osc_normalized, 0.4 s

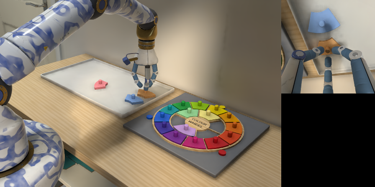R 670 90 48, -1 -1 -100, 64 77 -1, 21, tips 0 -19 146, 16 9 146, -16 9 146. Base. Camera -146 -610 543, 67 59 -44, 67 -74 3

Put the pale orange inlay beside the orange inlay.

[0.000, 0.002, -0.086, 0.000, 0.000, 0.000, 0.75, 0.000, 0.019, 0.000, -0.013, -0.010, 0.000, 0.009, -0.007, 0.000, 0.000, 0.000, 0.000]
